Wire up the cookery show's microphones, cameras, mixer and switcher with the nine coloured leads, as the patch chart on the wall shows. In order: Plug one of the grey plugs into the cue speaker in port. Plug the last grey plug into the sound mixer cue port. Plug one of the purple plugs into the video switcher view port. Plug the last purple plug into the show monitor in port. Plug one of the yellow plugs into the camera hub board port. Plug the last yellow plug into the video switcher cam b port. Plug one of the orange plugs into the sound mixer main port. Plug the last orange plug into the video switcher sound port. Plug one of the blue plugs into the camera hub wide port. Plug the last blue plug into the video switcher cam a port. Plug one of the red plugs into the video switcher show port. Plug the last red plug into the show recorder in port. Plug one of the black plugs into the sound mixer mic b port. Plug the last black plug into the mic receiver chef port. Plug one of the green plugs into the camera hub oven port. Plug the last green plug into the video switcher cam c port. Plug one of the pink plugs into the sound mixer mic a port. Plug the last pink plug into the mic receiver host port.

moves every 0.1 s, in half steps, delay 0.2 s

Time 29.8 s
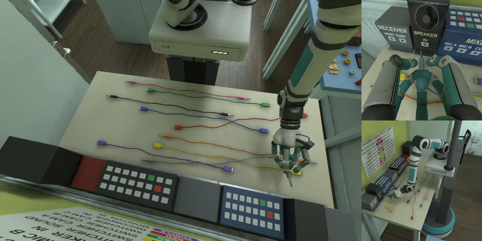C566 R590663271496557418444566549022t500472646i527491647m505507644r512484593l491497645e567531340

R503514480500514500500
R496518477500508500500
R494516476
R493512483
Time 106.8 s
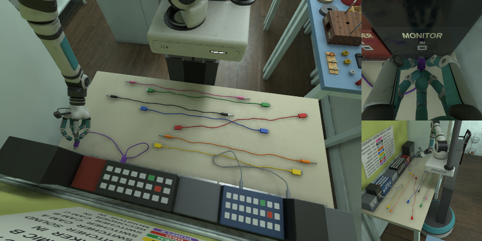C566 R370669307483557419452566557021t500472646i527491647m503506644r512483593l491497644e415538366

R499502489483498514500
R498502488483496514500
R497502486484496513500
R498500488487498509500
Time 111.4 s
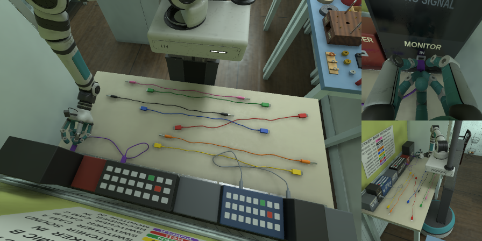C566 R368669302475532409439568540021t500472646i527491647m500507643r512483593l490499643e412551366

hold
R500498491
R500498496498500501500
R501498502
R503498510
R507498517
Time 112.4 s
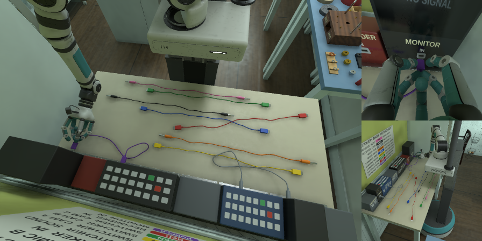C566 R369669306475531408439568540021t500472646i527491647m501506643r512483593l490499643e412551369

Rm490492491
hold
hold
hold
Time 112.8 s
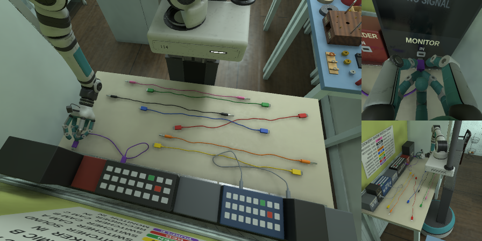C566 R369669307475531408439568540021t500472646i527491647m501506643r512483593l490499643e412551369

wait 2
R501498497
R499498494498502501500
R499498489496504502500
R499498487496504502500
R500498484
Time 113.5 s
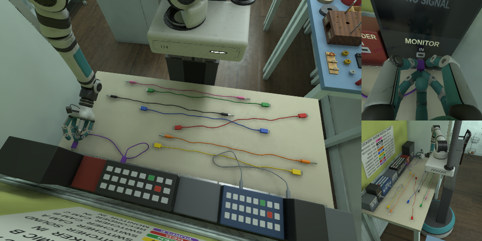C566 R369669305474530408439568540021t500472646i527491647m501506643r512483593l490499643e412552368

R499498485498502501500
R499496487
R500496488
R500496491
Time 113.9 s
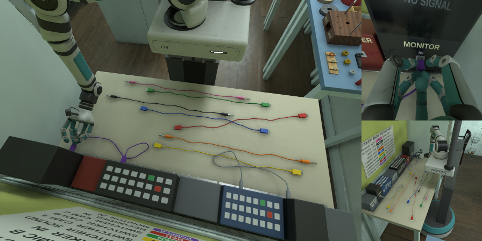C566 R368669302472529408439569540021t500472646i527491647m500507643r512483593l490499643e412552366

hold
R498498492
hold
hold
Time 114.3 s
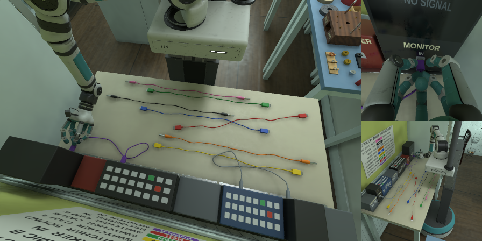C566 R368669302472529408439569540021t500472646i527491647m500507643r512483593l490500643e412552365

R502496495
hold
hold
R500498491
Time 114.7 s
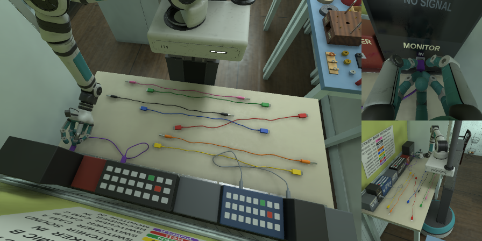C566 R368668302472529408439569540021t500472646i527491647m500507643r512483593l490500643e412552365

R498498488
R498496483
R496494477
R496494472
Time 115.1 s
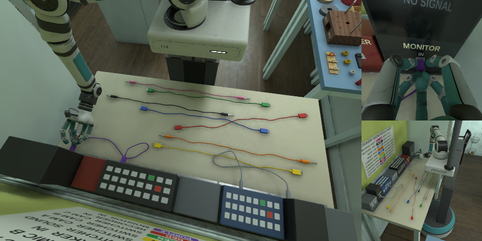C566 R368668301472529408439569540022t500472646i527491647m500508643r512483593l490501643e412552365

R496496472
R495496473498500501500
R495498473
R494498476
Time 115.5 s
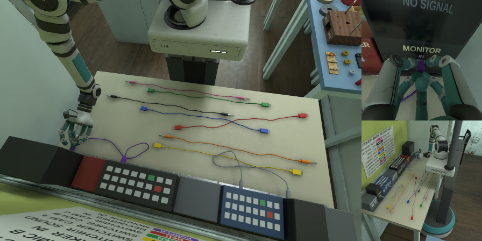C566 R368668300472529409440569541022t500472646i527491647m499508642r512483593l489501643e413552363

R496500480
R497500486
R498500492
R499500494
R499500494
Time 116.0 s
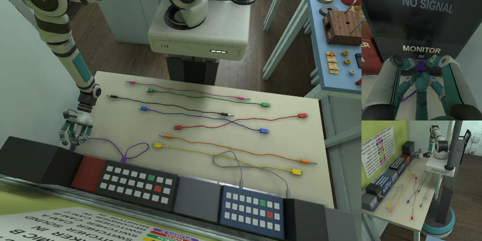C566 R368668300472529409440569540022t500472646i527491647m500508642r512483593l489500643e413552364

R499500494
hold
hold
Rm505507502l494498500
hold
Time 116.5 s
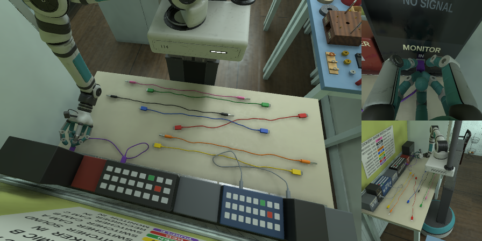C566 R368668300472529408440569540021t500472646i527491647m500507642r512483593l490500643e413552364

Rm504506501l493498500
Rm505508503l493499500
Rm501503501l497500500
Rm500500501l499500500
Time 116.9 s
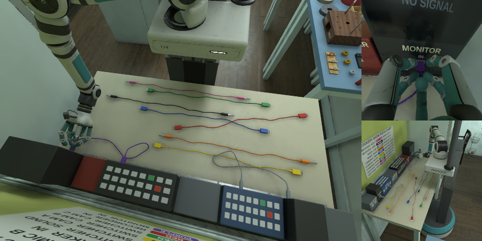C566 R367668299472529408439569540026t500472646i527491647m505514644r512483593l484498642e413553364

Rm500496501l506500500
Rm500495501l507500500
R503498501m501496501l507500500
Rl508499500
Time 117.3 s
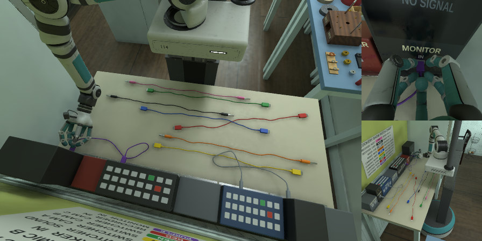C566 R368668299472529408439569540026t500472646i527491647m506513646r512483593l485498643e413553364

Rl508498500
Rl508497499
Rl508497499
Rl508497499
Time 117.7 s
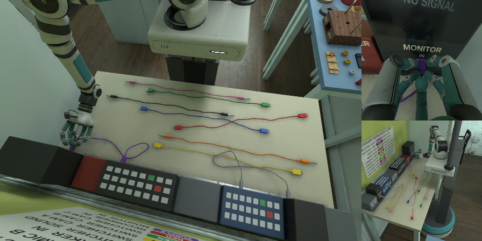C566 R368669300472529408439569540025t500472646i527491647m507511646r512483593l489497644e413553364

R496492497
R497484499l505498500
R503476501500500500500l502499501
R515470503500498500500l498501501
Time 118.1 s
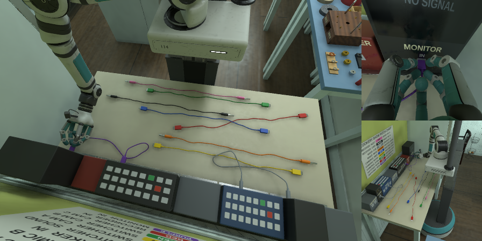C566 R368668300473529408439569540025t500472646i527491647m507511646r512483593l492495645e413552364

R540470506503492501500l495502501
R564474501506486499500
R584482495508482498500
R599490489508478498500
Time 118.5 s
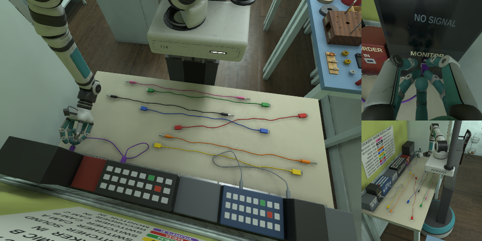C566 R376662300478531408438568538025t500472646i527491647m507511646r512483593l490496646e414544364

R606494485510476497500
R608496484510476497500
R608496484510476497500
R609496486510476497500
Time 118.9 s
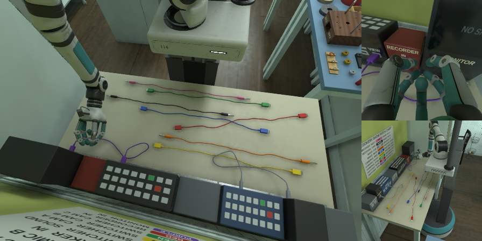C566 R398661297493538408433567533025t500472646i527491647m507511646r512483593l489496646e417537360

R609496486510476497500
R609496486510476497500
R608496484510474497500
R608496484510474497500m501499500
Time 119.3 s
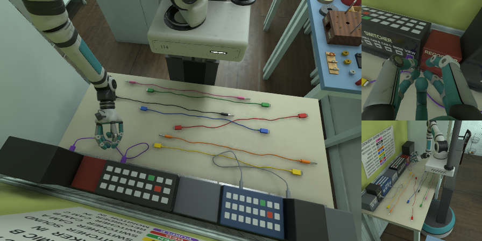C566 R422661294510545411429566526025t500472646i527491647m507511646r512483593l489496646e422531353

R609496486510476497500
R608494484508476498500
R608496484510476497500
R606496485511476499500
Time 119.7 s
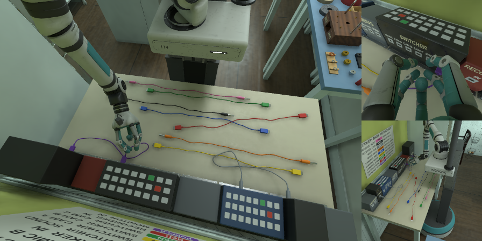C566 R448660290528552419426566516025t500472646i527491647m508510646r512483593l489496646e429527342

R606496485510476497500
R609496486508476498500
R609496486506476499500
R607496487504476498500
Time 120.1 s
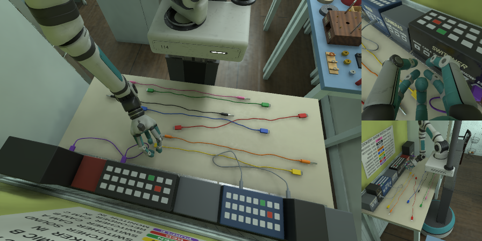C566 R469660287540556428425566509025t500472646i527491647m508510646r512483593l489496646e441523330

R607496487504478498500
R607498487502478499500
R606498485500476500500
R606496485499476498500
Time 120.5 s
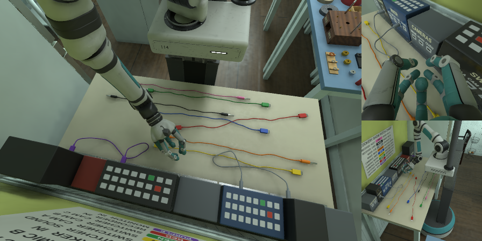C566 R493660284552558437425566498025t500472646i527491647m508510646r512483593l489496646e457522319

R606496485499478498500
R607496487500478500500
R606496485498476501500
R606496485497476499500
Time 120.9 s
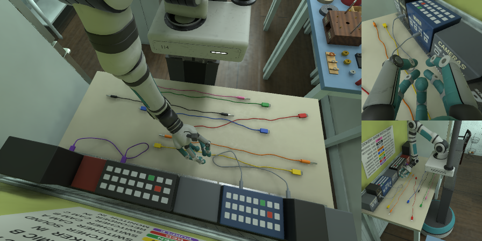C566 R516660281562558447426566486025t500472646i527491647m508510646r512483593l489496646e476522310

R607498487499478498500
R604498486500478500500
R604496486500476500500
R604494486499476498500
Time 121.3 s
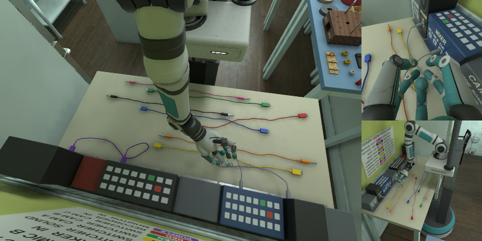C566 R540660278570558458430566473025t500472646i527491647m508510646r512483593l489496646e496522307

R604496486499478498500
R606496485499478498500
R604498486500478500500
R598502487500480500500
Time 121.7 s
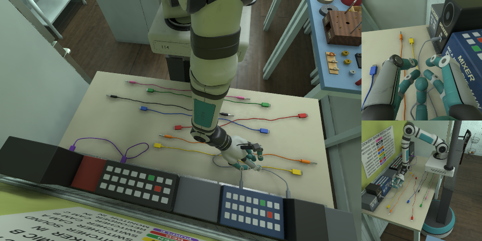C566 R563659274577557471436566461025t500472646i527491647m508510646r512483593l489496646e512522308

R587508489500482500500
R569516489499486498500
R549520494
R529520495500498500500
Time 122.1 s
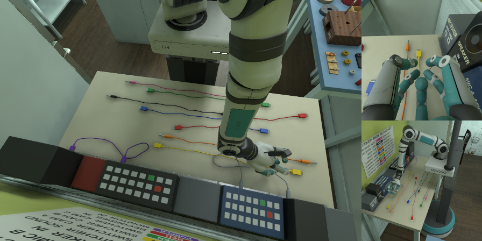C566 R583662272580558482441566453025t500472646i527491647m508510646r512483593l489496646e524527309

R513514499
R504506503
hold
R498498501
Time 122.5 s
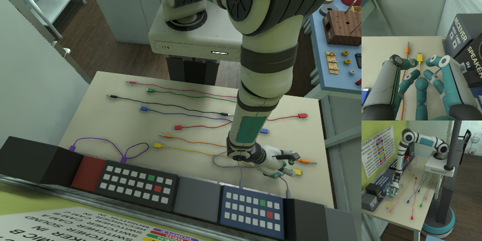C566 R587665271580558483442566452025t500472646i527491647m508510646r512483593l489496646e527531308

hold
hold
R499498503
hold
hold
R496498505
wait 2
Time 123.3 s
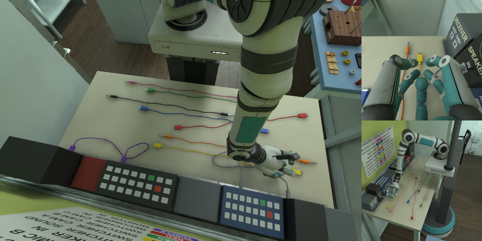C566 R587665271580558482442566452025t500472646i527491647m508510646r512483593l489496646e527531308

hold
R510498501
R521500500
R536506499
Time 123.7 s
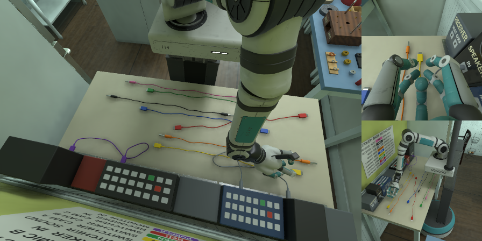C566 R588665271580558482442566452025t500472646i527491647m508510646r512483593l489496646e528531308

R545514498
R543524499
R532534501
R518540499499500498500
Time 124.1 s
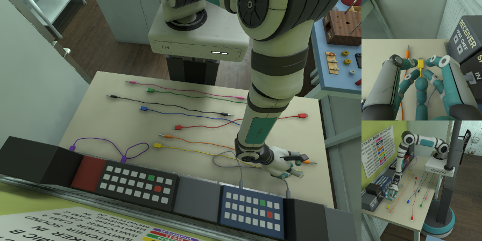C566 R597669270580558483442566452025t500472646i527491647m508510646r512483593l489496646e533535309

R507544501
R503538501
R501528502
R501518502
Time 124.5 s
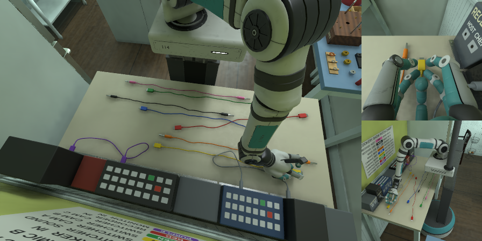C566 R600678270580557483442566452025t500472646i527491647m508510646r512483593l489496646e536545308

R501508502
R499502503
Rm499501501l498501501
Rm498502501l497501501
Rm497503501l496502502
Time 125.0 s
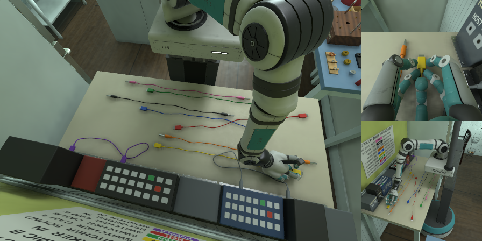C566 R600680270580557482442566452024t500472646i527491647m507509647r512483593l489496646e536547307

Rm492493495l508505496
Rm490489491l513506491
Rm493491493l512505492
Rm494494494l508505494
Rm494496496
Rl506506495
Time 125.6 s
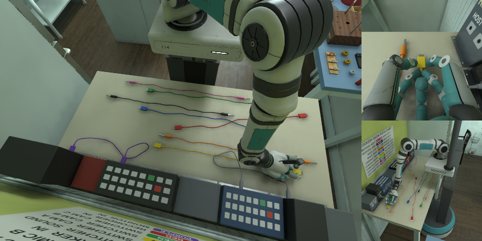C566 R600681270580557482442566452022t500472646i527491647m505505645r512483592l493496645e536547307

hold
hold
hold
hold
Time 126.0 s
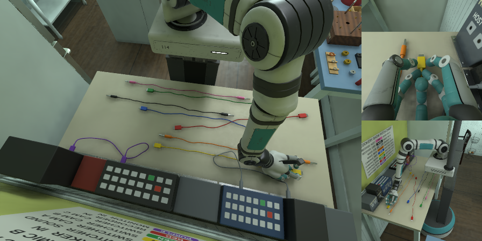C566 R600681270580558482442566452022t500472646i527491647m505506645r512483592l492497645e536547307

R499494503
R497484504
R495468503502502499500
R489454504500506500500
R474450507499512498500
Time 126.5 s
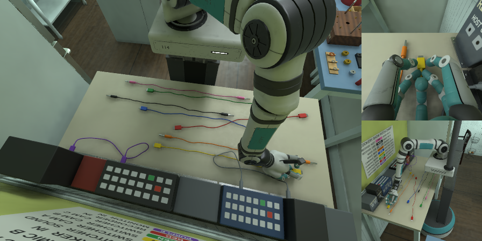C566 R600678270580558482442566453022t500472646i527491647m505506645r512483593l492497645e536544308

R460454510499518498500
R445464512500528500500
R435474515500534500500
R427480517500536500500
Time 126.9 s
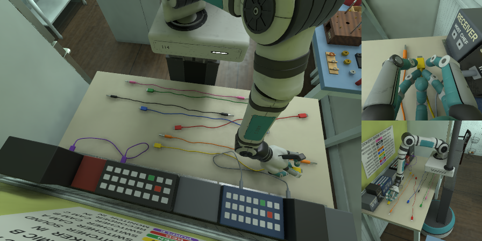C566 R592668271577557471436566461022t500472646i527491647m505506645r512483593l492497645e533533310

R427482517500538500500
R427482517500538500500
R429482516498538501500
R427482517498538501500
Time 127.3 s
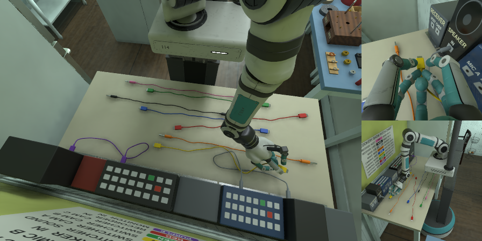C566 R576665274566557452428567480022t500472646i527491647m505506645r512483593l492497645e531527312

R429482516500538500500
R429484516500538500500
R429488516500538500500
R429494516498538501500
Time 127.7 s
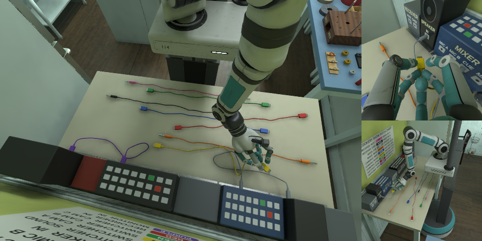C566 R560661276550558435425566501022t500472646i527491647m505506645r512483593l492497645e530523313

R430498513498538501500
R430502513500540500500
R430504513499540498500
R431504515498538501500
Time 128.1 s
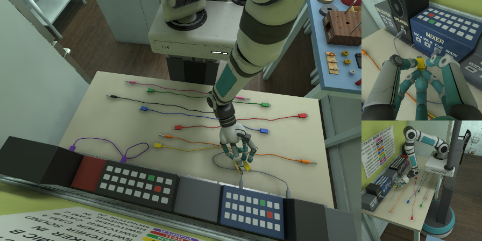C566 R544661279530558424428566522022t500472646i527491647m505506645r512483593l492497645e531524313

R431504515498538501500
R430504513500538500500
R430506513500538500500
R432506512500538500500
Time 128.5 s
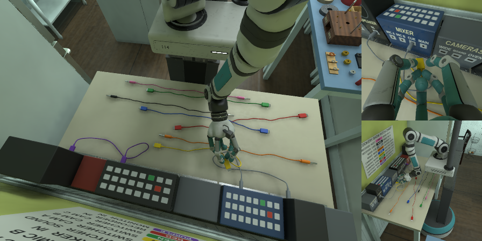C566 R528662281508557418437566541022t500472646i527491647m505506645r512483593l492497645e532527313

R437506510498534501500
R450508500498528501500
R464512492500520500500
R478516485500510500500
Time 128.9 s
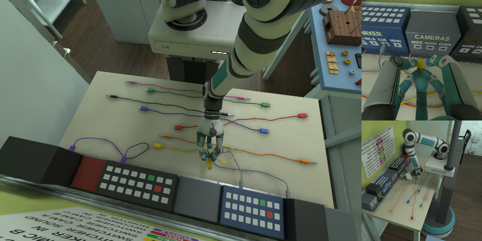C566 R514664282486557419450567555022t500472646i527491647m504507645r512483593l492497645e532529311

R486516478500504500500
R492514481
R496510484
R498506492
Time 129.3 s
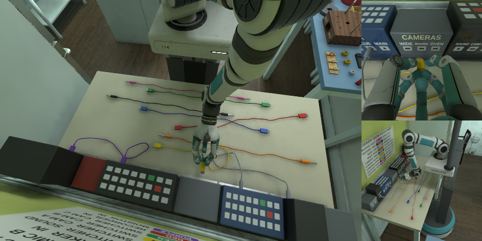C566 R511667278484557420452566557022t500472646i527491647m504507645r512483593l492497645e529532309

hold
hold
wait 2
R498498501
hold
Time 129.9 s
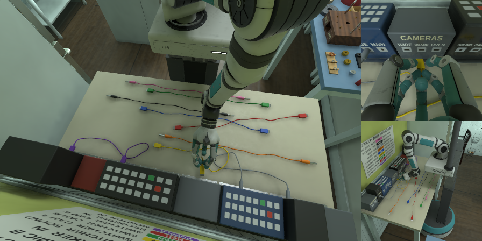C566 R511668277484557420452566557022t500472646i527491647m504507645r512483593l492497645e528533308

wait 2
R498490505
R500482509
R502468512
R506458519
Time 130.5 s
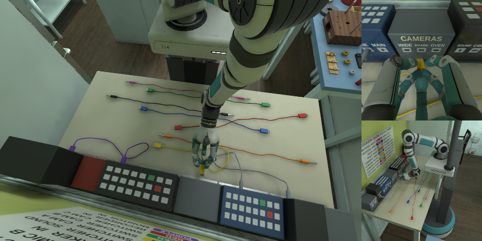C566 R511666278484557420452566557022t500472646i527491647m504507645r512483593l492497645e528531309

R517458532
R530468547
R550484562
R554496562
